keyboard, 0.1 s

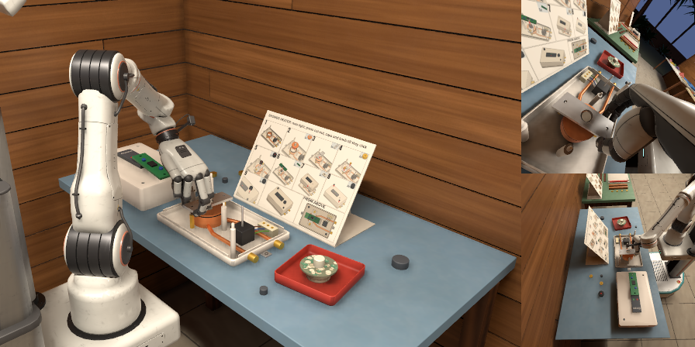R -183 711 1365, -2 100 0, 70 2 -71, 43, tips 21 34 176, 34 99 178, 9 99 178, -15 60 80, -31 60 72. Base. Camera 787, 1 41 91, 100 -2 0

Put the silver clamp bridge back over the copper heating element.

> f1 x15
